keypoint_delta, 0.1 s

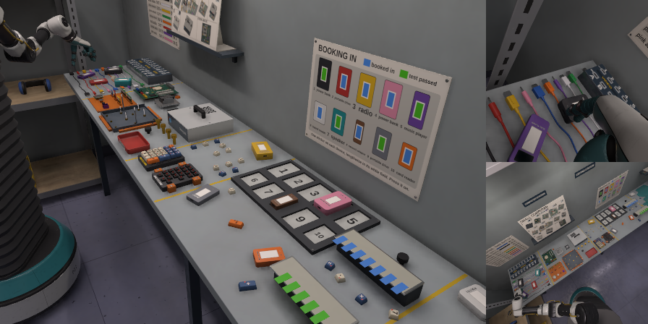R -808 542 2002, 0 100 1, 54 0 84, 96, tips 15 -12 123, 24 106 124, 6 106 125, -10 40 66, -21 39 60. Base. Camera 634, 0 49 87, 100 -1 0

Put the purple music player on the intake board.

R496507510502500499496500503t500502501i500498501m500499500r500500500l500500500 B500500500
